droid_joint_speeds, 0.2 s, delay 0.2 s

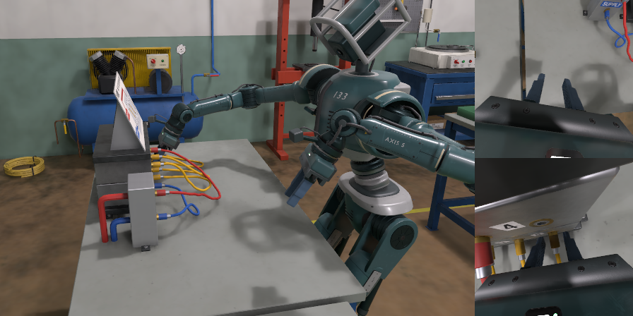R joints 69 51 -74 77 62 -58 30, 640 -353 917, 53 0 -85, -2 -100 -1, 36. L joints 108 98 -91 138 87 -75 27, 362 336 1070, 50 -13 -86, -24 -97 0, 36. Torso joints 410. Base. Camera 703 1190 1517, -22 -91 -36, -97 24 1

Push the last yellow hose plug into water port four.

[0.08, 0.29, 0.10, 0.30, 0.02, -0.27, 0.21, 0.67, 0.00, -0.01, 0.00, 0.00, 0.00, 0.00, 0.01, 0.67, 0.000, 0.000, 0.000, 0.00]
